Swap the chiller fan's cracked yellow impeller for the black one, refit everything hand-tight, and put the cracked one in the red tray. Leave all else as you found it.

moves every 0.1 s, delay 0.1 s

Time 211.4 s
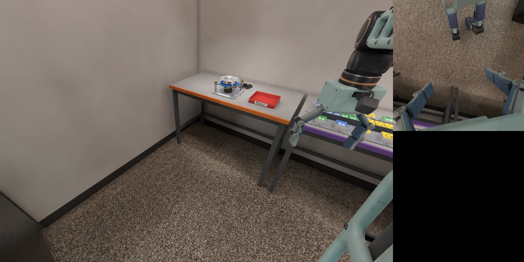C536 R591577339500600501400500509138e547505263

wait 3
R500501500e500495500
Re500491500
Re500488500
Re500488501
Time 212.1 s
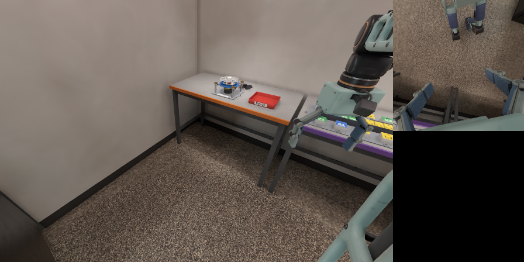C536 R591579339500600500400500509138e547505263

Re500486501
Re501484501
Re501482501
Re501481502
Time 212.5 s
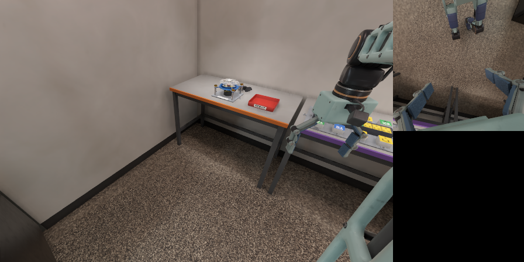C536 R591585339500600500400500509138e547505264

Re501481503
Re501481503
Re502480503
Re502480504
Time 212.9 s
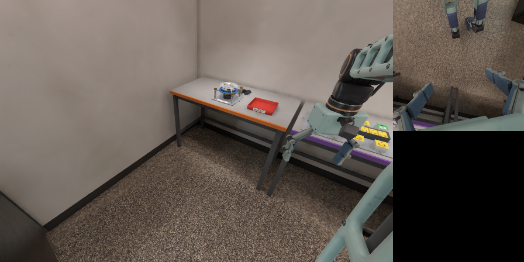C536 R591593339500600500400500509138e548505265

Re502480504
Re502480504
Re503481505
Re503481505
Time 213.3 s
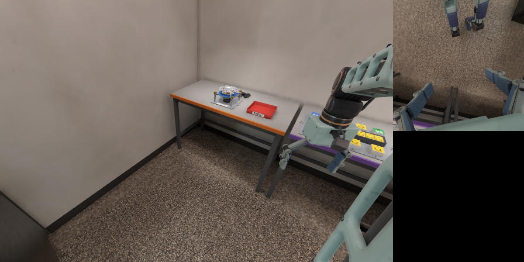C536 R591602339500600500400500509138e549506267

Re503481506
Re503481506
Re503481506
R499499500e503484505
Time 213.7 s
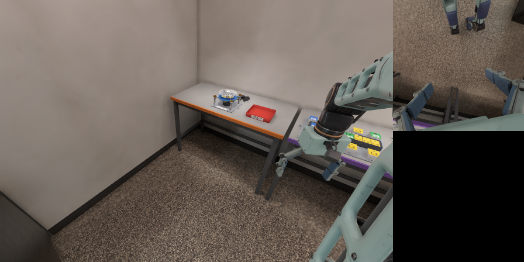C536 R591611339500600500400500509138e550507270

Re502488504
Re501491503
hold
Re501495502
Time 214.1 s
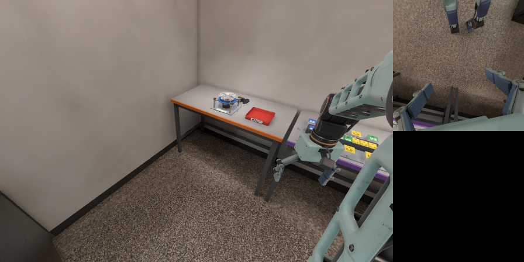C536 R591617339500600500400500509138e551507272

hold
hold
hold
hold
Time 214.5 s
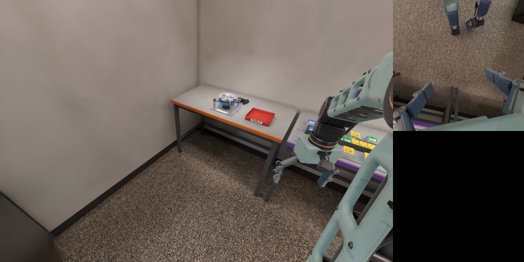C536 R591619339500600500400500509138e552507273

hold
B502501499
B505503498
B508505498
R500500500 B512507497
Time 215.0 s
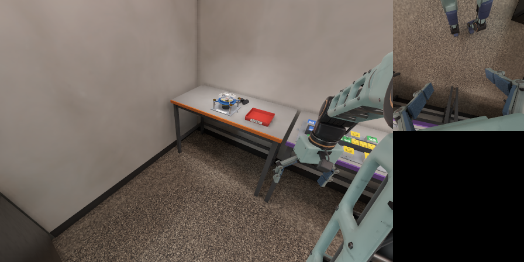C536 R591619340500600501400500509138e552507273

B516509495
B519512494
B522514493
B526515492
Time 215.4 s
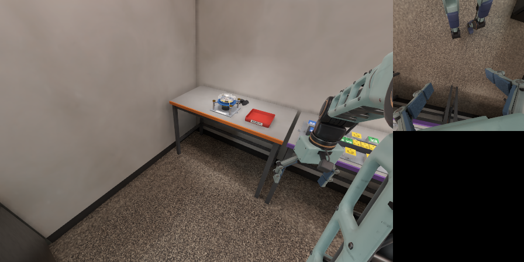C536 R591619339500600501400500509138e551507272

B530517491
B532519490
B535521489
B538522489
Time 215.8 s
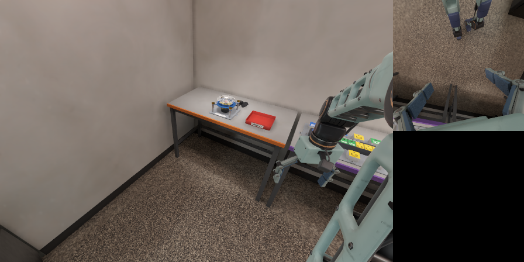C536 R591619339500600501400500509138e551507272

B541524488
R500500501 B543525486
B546527485
B550529485
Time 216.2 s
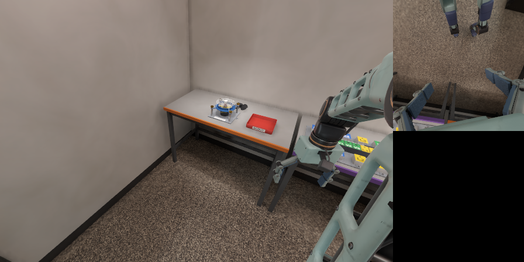C536 R591619339500600501400500509138e552507272

B552530485
B553531484
B555532483
B557533482
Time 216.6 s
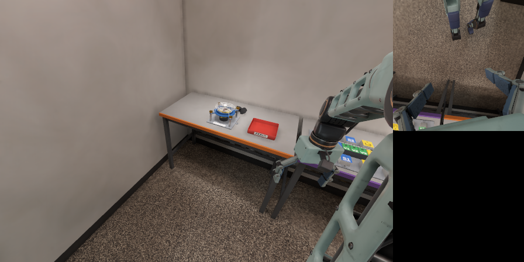C536 R591619339500600501400500509138e552507273

B559534482
B561535481
B562536481
B563537481
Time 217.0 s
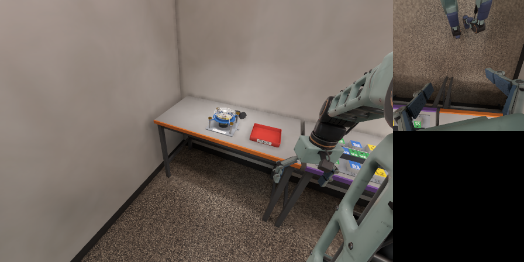C536 R591619339500600501400500509138e552507272

B564537481
B565537480
B565537480
B565538480
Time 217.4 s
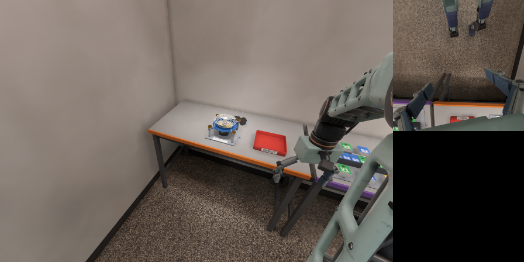C536 R591619339500600501400500509138e552507272

B565538480
B566538480
B565537480
B564537480
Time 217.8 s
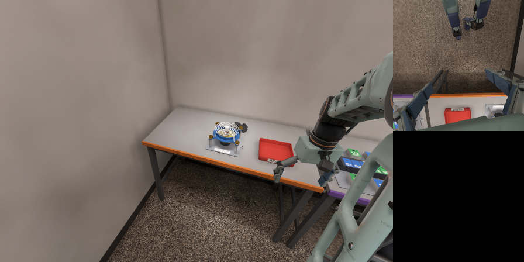C536 R591619339500600501400500509138e552507272

B564537480
B563536481
B563536481
B562536481
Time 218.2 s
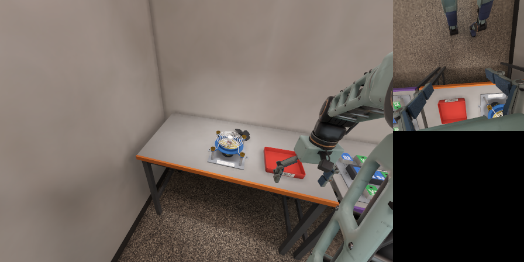C536 R591619339500600501400500509138e552507272

B560535482
B557533482
B556532483
B554532483
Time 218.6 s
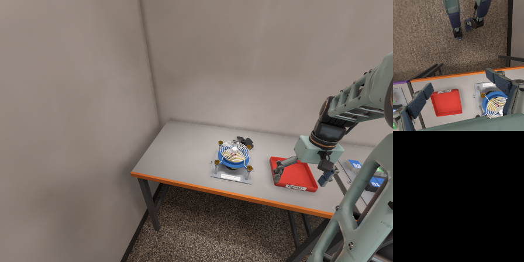C536 R591619339500600500400500509138e552507272

B552531484
B550529485
B549528485
B546526486
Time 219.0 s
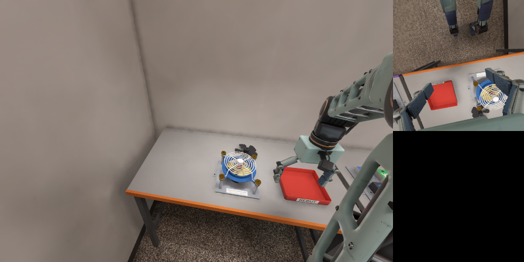C536 R591619339500600501400500509138e552507273

B543525487
B540524488
B537522488
B534520489
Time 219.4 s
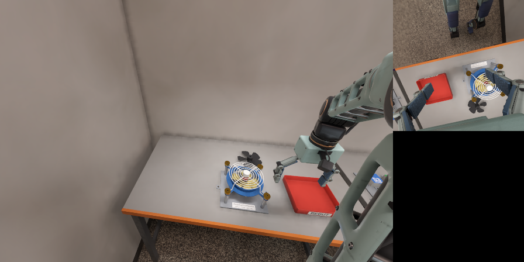C536 R591619339500600500400500509138e552507272

B531518491
B527516492
B524514492
B521513493
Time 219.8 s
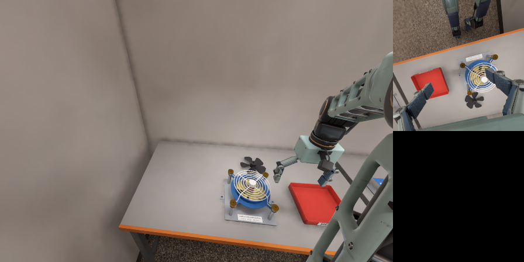C536 R591619339500600500400500509138e552507272

B518511495
B514508496
B511506497
B507504498
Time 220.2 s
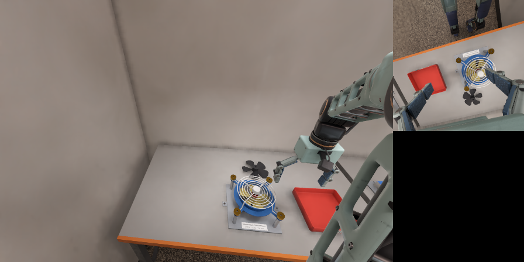C536 R591619339500600500400500509138e552507272

hold
hold
hold
B505498500
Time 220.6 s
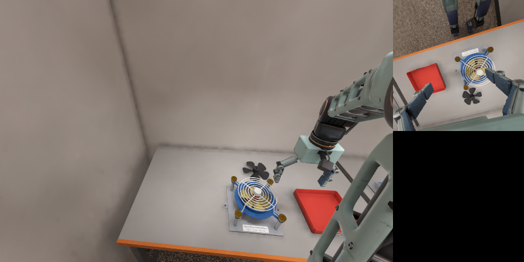C536 R591619339500600500400500509138e552507272

B516495500
B525491500
B524491500
B513495500
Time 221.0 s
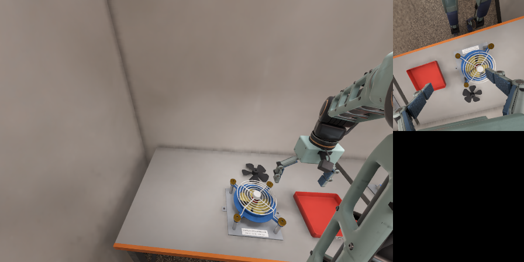C536 R591619339500600501400500509138e552507272

hold
hold
hold
hold
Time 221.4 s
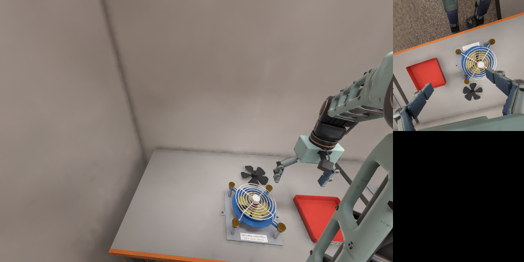C536 R591619339500600500400500509138e552507273

hold
R499504497500523500460
R498509494499545500460
R497512493499553500460
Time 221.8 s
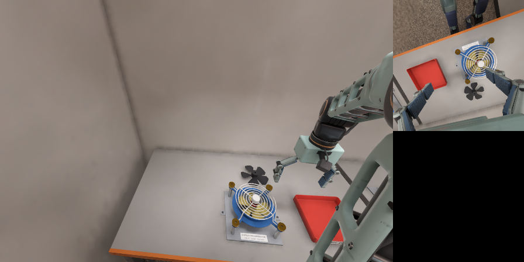C536 R591619339500600500402500522136e552507272

R496514492500554499460
R496516490500554499460
R496517489500553500460
R495519488501554500460
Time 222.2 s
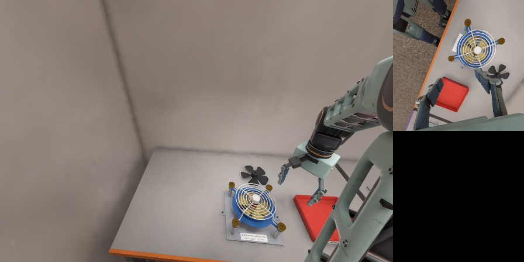C536 R590625335500600500448501586085e551507273

R495520488500554499467
R495520487500553500500
R495520488500554500500
R495519489500554500500
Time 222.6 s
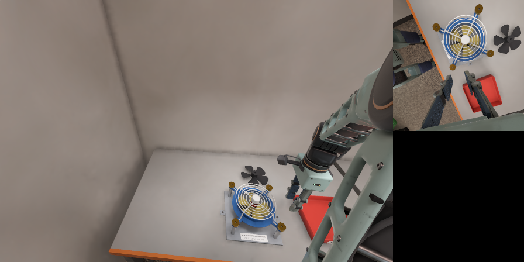C536 R588634330500600500526500596037e550508275

R496517491500554499500
R497516492500554499500
R497514493500554500500
R498512495500554500500
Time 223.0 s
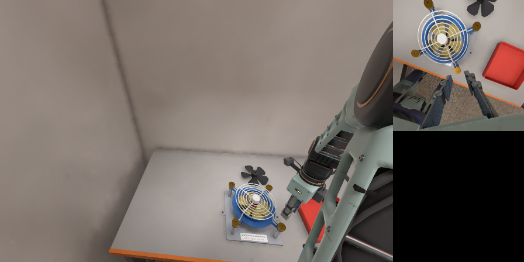C536 R586642326500600500588500547037e549508278

R499511497500553499500
R499512498500546499500
R499512499500537500500
R500507500500521500500
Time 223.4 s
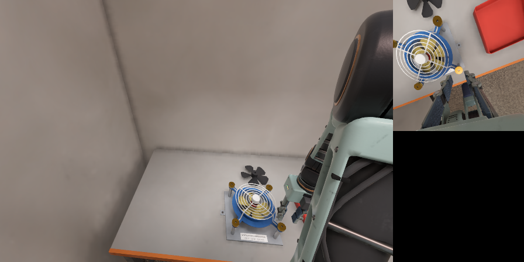C536 R586647324500600500596500472037e547510283

hold
R500500499500501500500
R500500500
R500502500
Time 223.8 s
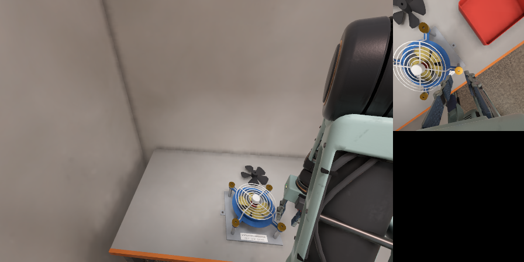C536 R586649324500600500589500454037e547511285

R501514500
R502526500
R501530500
R500527500
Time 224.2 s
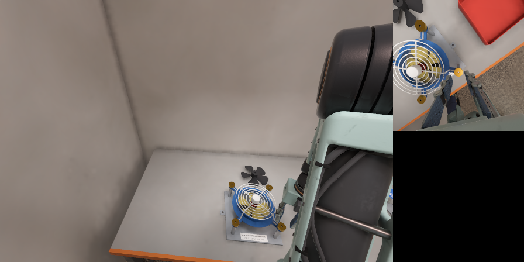C536 R586655324500600500589500454037e549513290

R500519499
R500512500501500500483
R500505500
R500501500500500500500
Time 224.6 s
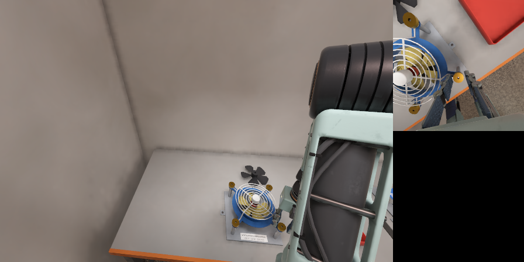C536 R586664324500600500589500455036e552518297

hold
hold
R500500500500500500492
R500500500500496500500
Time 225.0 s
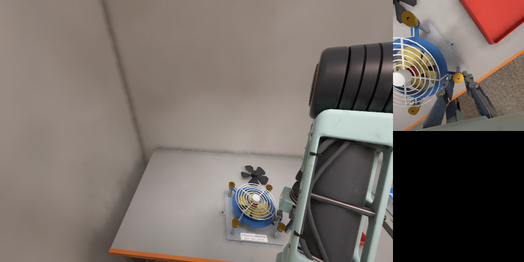C536 R586665324500600500589500455027e553518298

R500500500500475500500
R500500500500452500500
R500500501500442500500e517497488
R500500501500441500500
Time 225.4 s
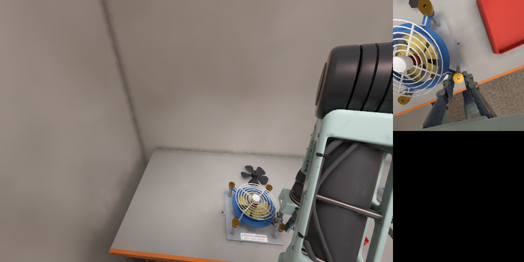C536 R586665324500600500599500489027e555517296

R500500501500441501500
R500500501500441501500
R499500500500440501500
R499500500500440501500
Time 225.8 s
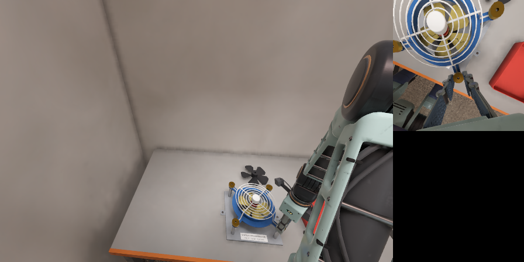C536 R586664324501600500571500571027e562516292

R499500500500440501500
R499500500499440501500
R499500500499440501500
R499500500499440501500e519502489
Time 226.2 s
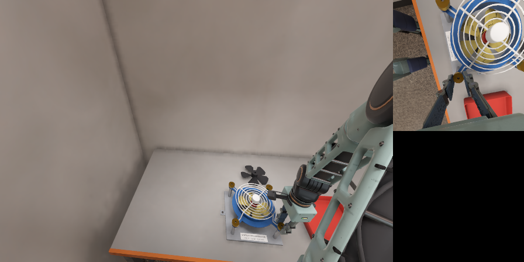C536 R586664324501600500488500599027e567516288

R499500500499441501500
R499500500499440501500
R499500500499440501500
R499500500499441501500
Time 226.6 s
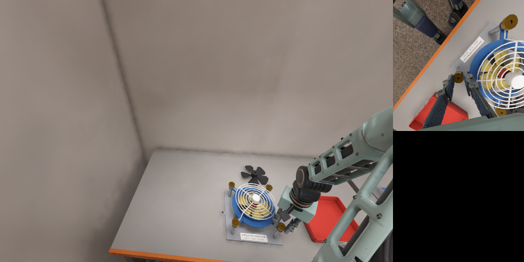C536 R586664324501600501415500553027e574517283

R499500500499440500500
R499500500499440500500
R500500500499441501500e520507488
R500500500500441501500
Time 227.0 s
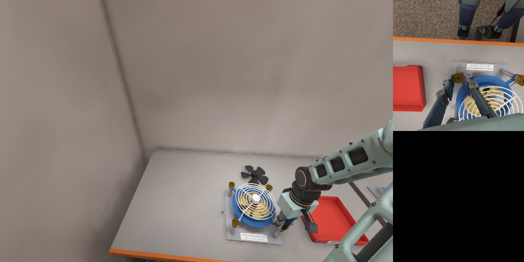C536 R586664324500600500406501466027e581519279

R500500500500440501500
R500500500500441501500e523510487
R500500500500441501500
R500500500499441501500
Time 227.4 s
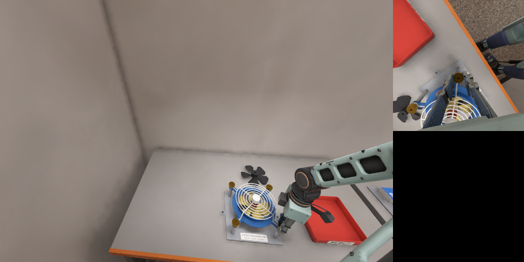C536 R586664324501600500468500405027e589522274

R500500501499440501500
R500500501499440501500e523515486
R500500501500441501500
R500500501500444500500
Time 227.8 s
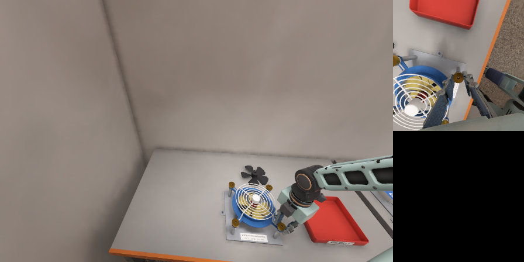C536 R586664324500600500553500415027e598527269

R500500501500465500500e513511492
hold
hold
R500500502500500500500
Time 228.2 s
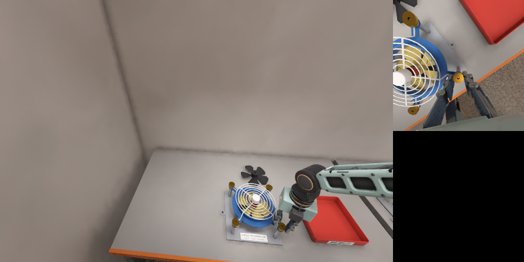C536 R586664324500600500589500455027e604531265

hold
hold
R500500502500501500510
R500500502500501500508
hold
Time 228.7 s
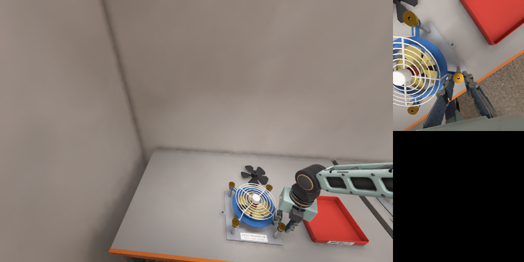C536 R586664324500600500589500455029e604532265

R499500499
R499500499500504500500
R499500499500525500500
R500500499500548500500
